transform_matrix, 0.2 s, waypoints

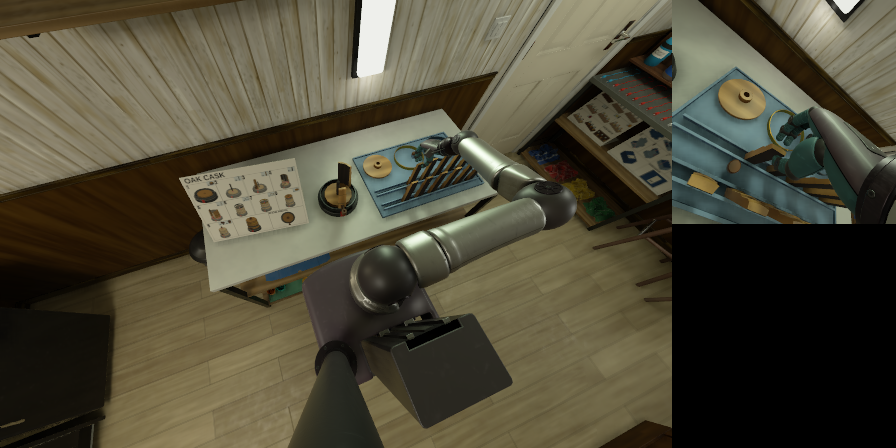R 485 -439 170, 0 0 -100, 100 0 0, 23, tips 15 28 124, 24 66 125, 6 66 125, -10 41 66, -22 39 60. Base. Camera -1 129 919, 41 -15 -90, -35 -94 0
matrix: -0.004 1.000 0.000 0.485 1.000 0.004 0.000 -0.439 0.000 0.000 -1.000 0.170; gripper: 0.023; thumb: 0.015 0.028 0.124; index: 0.024 0.066 0.125; middle: 0.006 0.066 0.125; ring: -0.010 0.041 0.066; little: -0.022 0.039 0.060
base: 0.000 0.000 0.000

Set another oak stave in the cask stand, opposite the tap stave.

matrix: -0.004 1.000 0.000 0.486 1.000 0.004 -0.001 -0.440 -0.001 0.000 -1.000 0.149; gripper: 0.007; thumb: 0.015 0.036 0.124; index: 0.024 0.057 0.125; middle: 0.006 0.057 0.125; little: -0.021 0.039 0.060
base: 0.000 0.001 0.000
